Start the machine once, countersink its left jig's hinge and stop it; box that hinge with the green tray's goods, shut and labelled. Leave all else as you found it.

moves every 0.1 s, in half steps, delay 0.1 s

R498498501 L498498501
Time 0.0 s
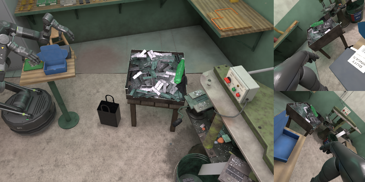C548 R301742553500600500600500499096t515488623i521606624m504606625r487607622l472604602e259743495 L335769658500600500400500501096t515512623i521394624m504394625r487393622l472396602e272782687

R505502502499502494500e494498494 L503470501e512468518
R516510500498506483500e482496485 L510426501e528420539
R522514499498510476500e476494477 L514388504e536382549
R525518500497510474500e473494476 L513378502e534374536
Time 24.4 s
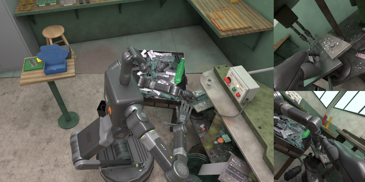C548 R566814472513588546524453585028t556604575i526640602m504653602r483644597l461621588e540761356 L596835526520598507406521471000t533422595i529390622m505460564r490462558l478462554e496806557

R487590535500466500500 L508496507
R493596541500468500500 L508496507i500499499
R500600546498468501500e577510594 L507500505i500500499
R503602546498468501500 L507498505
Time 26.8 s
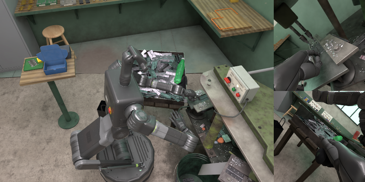C548 R566867492488588546477453585027t555604574i526640602m504653602r483644597l461621588e563777405 L601835528520598507407521471000t533422595i529390621m505460564r490462558l478462554e500804557

Rt501500500i501503496 L516496509
L516496509
L514498508
Rt501499500 L510498506
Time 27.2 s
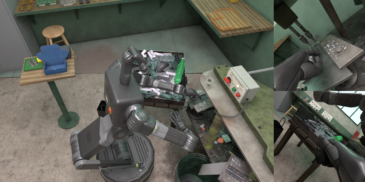C548 R566867492488588546477453585028t556604574i526640601m504653602r483644597l461621588e563777405 L604835529520598507407521471000t533422595i529390621m505460564r490462558l478462554e502802556

Rt501500500 L506498503
Rt500499500 L504496503
Rt499500500
L498496501
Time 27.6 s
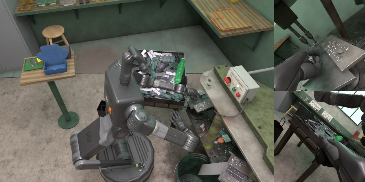C548 R566867492488588546477453585028t555604574i526640601m504653602r483644597l461621588e563777405 L606835530520598507406521471000t533422595i529390621m505460564r490462558l478462554e503802556

L494492497
L488484495
Rt502499500 L485472494
L486468496
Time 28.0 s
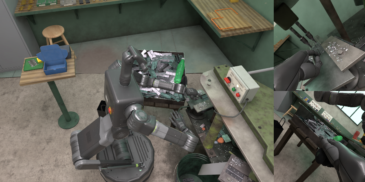C548 R566867492488588546477453585028t556603574i526640601m504653602r483644597l461621588e563777405 L604833529520598507407521471000t533422595i529390621m505460564r490462558l478462554e502802557

Rt500501500 L492478498
hold
hold
hold
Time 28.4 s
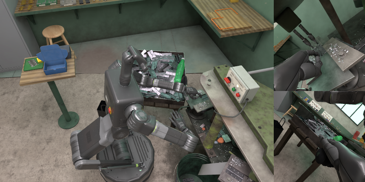C548 R566867492488588546477453585028t556604574i526640601m504653602r483644597l460621587e563777405 L603830529520598507407521471000t533422595i529390621m505460564r490462558l478462554e502802557

hold
Rt499500501
hold
hold
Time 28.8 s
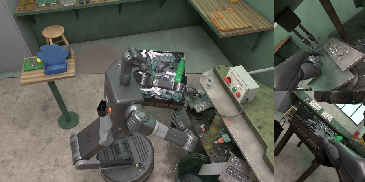C548 R566867492488588546477453585028t556604575i526640601m504653602r483644597l460621587e563777405 L603830529520598507407521471000t533422595i529390621m505460564r490462558l478462554e502802557

Rt501499500
hold
Rt500500499l500502497
Rt499501500
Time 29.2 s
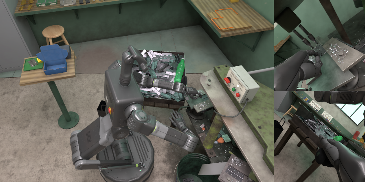C548 R566867492488588546477453585029t556603574i526640601m504653602r483644597l461621587e563777405 L603830529520598507407521471000t533422595i529390621m505460564r490462558l478462554e502802557

hold
Rl499502498
hold
Rt501500500i500503496l499502497
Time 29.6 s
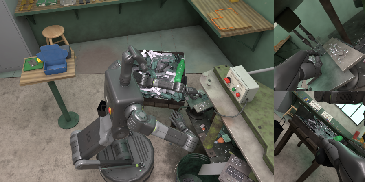C548 R566867492488588546477453585028t555604574i526640601m504653602r483644597l460623586e563777405 L603830529520598507407521471000t533422595i529390621m505460564r490462558l478462554e502802557

Rl500502498
Rt499500500l500500499
Rl500499501
Rt500499500l500499501
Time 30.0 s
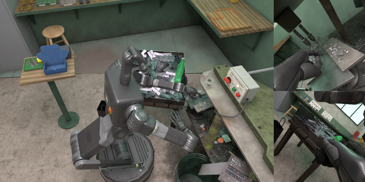C548 R566867492488588546477453585028t555604574i526640601m504653602r483644597l460623585e563777405 L603830529520598507407521471000t533422595i529390621m505460564r490462558l478462554e502802557

Rt501500500
hold
Rt501500500
Rt499500500
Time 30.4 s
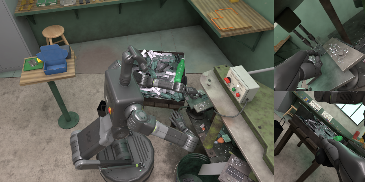C548 R566867492488588546477453585028t556604574i526640601m504653602r483644597l460623585e563777405 L603830529520598507407521471000t533422595i529390621m505460564r490462558l478462554e502802557

Rt500500499
Rt499500500
hold
hold
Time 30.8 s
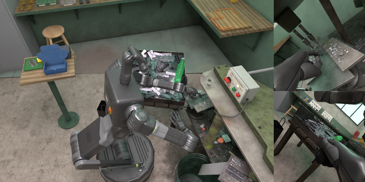C548 R566867492488588546477453585028t555604574i526640601m504653602r483644597l460623585e563777405 L603830529520598507407521471000t533422595i529390621m505460564r490462558l478462554e502802557

hold
hold
hold
hold
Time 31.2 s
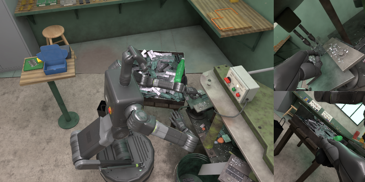C548 R566867492488588546477453585028t555604574i526640601m504653602r483644597l460623585e563777405 L603830529520598507407521471000t533422595i529390621m505460564r490462558l478462554e502802557

hold
hold
hold
hold
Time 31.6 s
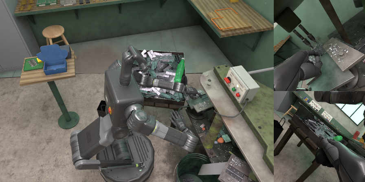C548 R566867492488588546477453585028t555604574i526640601m504653602r483644597l460623585e563777405 L603830529520598507407521471000t533422595i529390621m505460564r490462558l478462554e502802557

hold
hold
hold
hold
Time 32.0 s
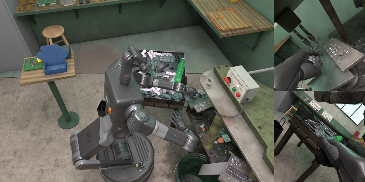C548 R566867492488588546477453585028t555604574i526640601m504653602r483644597l460623585e563777405 L603830529520598507407521471000t533422595i529390621m505460564r490462558l478462554e502802557

hold
hold
hold
hold
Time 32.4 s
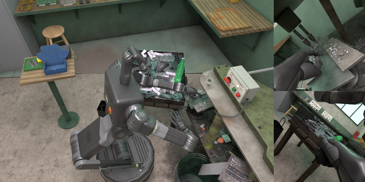C548 R566867492488588546477453585028t555604574i526640601m504653602r483644597l460623585e563777405 L603830529520598507407521471000t533422595i529390621m505460564r490462558l478462554e502802557

hold
hold
hold
hold
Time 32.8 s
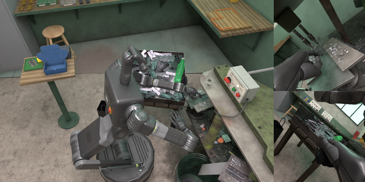C548 R566867492488588546477453585028t555604574i526640601m504653602r483644597l460623585e563777405 L603830529520598507407521471000t533422595i529390621m505460564r490462558l478462554e502802557

hold
hold
hold
Rt499500500
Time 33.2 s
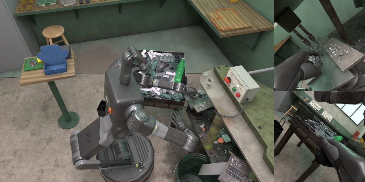C548 R566867492488588546477453585028t555604574i526640601m504653602r483644597l460623585e563777405 L603830529520598507407521471000t533422595i529390621m505460564r490462558l478462554e502802557

Rt498501500 L497494515500508500500
Rt498501500 L495490541500522500500
Rt497501500 L496488568500534500500e475468575
L498490579498538501500
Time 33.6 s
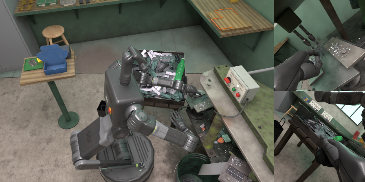C548 R566867492488588546477453585027t553605574i526641601m504653602r483644597l460623585e563777405 L603829535520598504404521483000t533422595i529390621m505460564r490462558l478462554e499799565

L501494581499538503500
Rt502500500 L502498583499540503500
L506498586499540503500
L507498587499538503500
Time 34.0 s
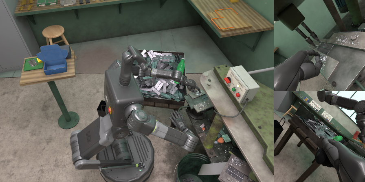C548 R566867493488588546477453585027t554605574i526641601m504653602r483644597l460623585e563777405 L604829551519598499402519509000t533422595i529390621m505460564r490462558l478462554e496790578

Rt501499500 L508498585499536503500
L509498582499536503500
Rt502499500 L506496565500530500500
Rt501500500 L503496535500518500500
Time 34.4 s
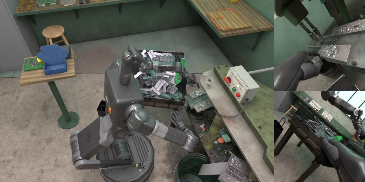C548 R566867493488588546477453585028t555604574i526641601m504653602r483644597l460623585e563777405 L606829567517598495406517531000t533422595i529390621m505460564r490462558l478462554e499782583

Rt502500500
Rt500499500
Rt499500500
hold
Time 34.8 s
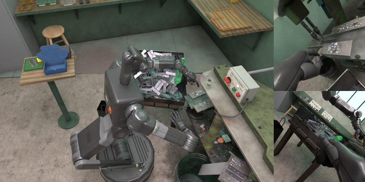C548 R566867493488588546477453585030t558603574i526641601m504653602r483644597l460623585e563777405 L606829568516599495407517534000t533422595i529390621m505460564r490462558l478462554e499782583

Rt499501500
Rt499501500
hold
Rt501500500
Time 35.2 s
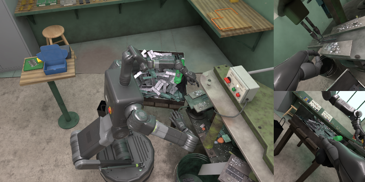C548 R566867493488588546477453585028t556604574i526641600m504653602r483644597l460623585e563777405 L606829568516599495407517534000t533422595i529390621m505460564r490462558l478462554e499782583

Rt499500500
hold
Rt497501500
Rt500500501
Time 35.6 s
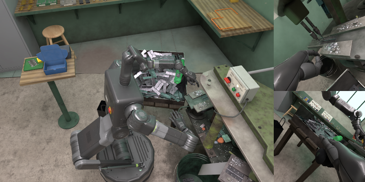C548 R566867493488588546477453585028t555604574i526641600m504653602r483644597l460623585e563777405 L606829568516599495407517534000t533422595i529390621m505460564r490462558l478462554e499782583

Rt500500501
Rt502499500
hold
Rt501500499 L496496489500496500500
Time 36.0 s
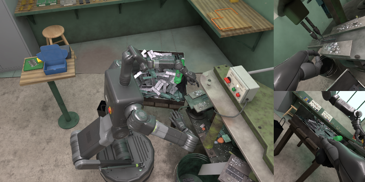C548 R566867493488588546477453585029t556604575i526641600m504653602r483644597l460623585e563777405 L606829568516599495407517534000t533422595i529390621m505460564r490462558l478462554e499782583

L490496462499484498500
L484496434499472498500
Rt499500500 L480496418501466497500
L480494415501464497500
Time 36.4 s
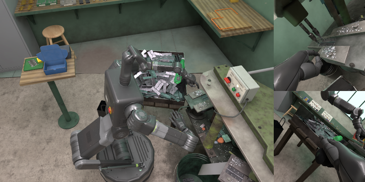C548 R566867493488588546477453585028t556604574i526641600m504653602r483644597l460623585e563777405 L604829558518598497404518520000t533422595i529390621m505460564r490462558l478462554e496785583

Rt499501500 L480494415499462498500
L484496417499462498500
L492506415501460497500
L501518415501458497500
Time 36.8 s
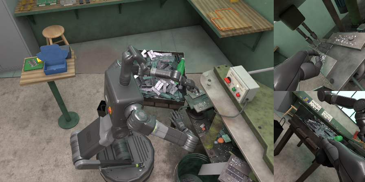C548 R566867493488588546477453585028t555604574i526641600m504653602r483644597l460623585e563777405 L601829542519598501402519495000t533422595i529390621m505460564r490462558l478462554e496794574

Rt500500501 L507524414501458497500e534542413
L509524424501462497500e533532420
Rt501499501 L507522455
Rt499500500 L509518488502490499500
